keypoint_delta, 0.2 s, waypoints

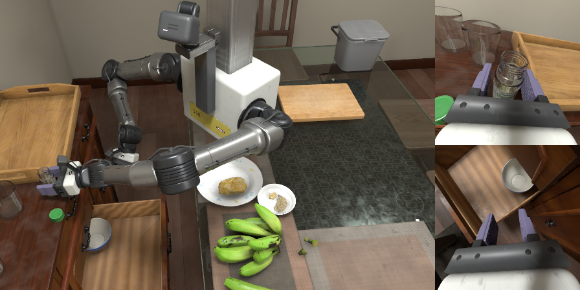R -376 1137 957, -24 77 -59, -94 -3 34, 42. L -509 871 710, -99 12 -6, -6 0 100, 56. Base. Camera 1391, 1 71 71, 100 -1 0

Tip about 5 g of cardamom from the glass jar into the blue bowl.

R500500500505501498496500501 L498500499
